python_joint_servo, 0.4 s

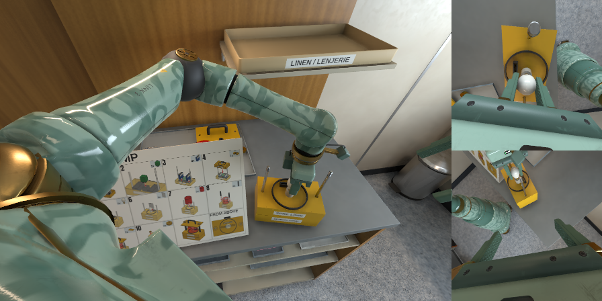R joints 91 24 -80 55 -102 107 70, 572 -122 289, -16 47 -87, 95 31 0, 110. L joints 92 25 -108 90 112 -84 23, 481 105 138, 1 -2 -100, -92 -40 0, 33. Torso joints 408. Base. Head 39 46. Camera 107 50 616, 54 44 -72, 63 -78 0
right.servo_j([1.586, 0.420, -1.396, 0.968, -1.788, 1.873, 1.216])
right.gripper.move(0.110)
left.servo_j([1.607, 0.429, -1.877, 1.565, 1.961, -1.458, 0.407])
left.gripper.move(0.033)
torso.move(0.408)
base.move(0.000, 0.000, 0.000)
head.move(0.680, 0.802)

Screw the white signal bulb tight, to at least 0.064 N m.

left.servo_j([1.521, 0.448, -1.757, 1.570, 1.918, -1.563, -0.461])
left.gripper.move(0.029)
head.move(0.678, 0.802)
